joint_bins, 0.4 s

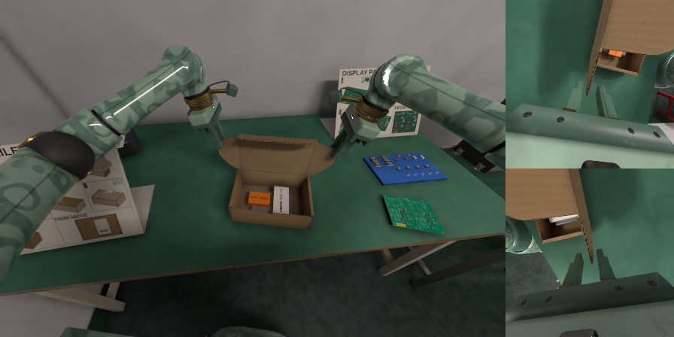R joints 91 36 -77 77 128 -106 -15, 575 -185 997, -1 27 -96, 100 -1 -1, 26. L joints 82 28 -60 75 122 -119 -7, 581 152 1000, 0 -26 -97, -100 0 0, 25. Torso joints 313. Base. Camera 155 8 1349, 68 7 -73, 11 -99 0

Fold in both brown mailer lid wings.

128 128 128 129 128 128 128 37 128 128 128 128 128 128 129 35 128 128 128 128
